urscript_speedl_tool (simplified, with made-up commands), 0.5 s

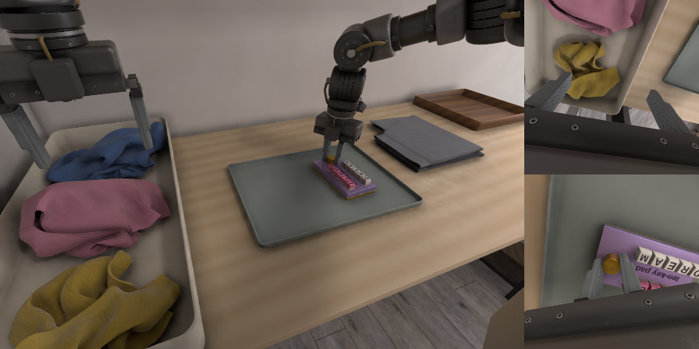R 198 384 601, 0 100 0, 80 0 -60, 24. L -214 171 290, 0 100 0, 91 0 41, 110. Camera 423, 1 59 81, 100 -1 0

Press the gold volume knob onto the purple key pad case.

right: speedl(in_tool([-0.001, -0.002, -0.015, 0.00, 0.00, 0.00]), a=5)
right: rq_move(167)
left: speedl(in_tool([0.000, 0.000, 0.000, 0.00, 0.00, 0.00]), a=5)
left: rq_move(0)
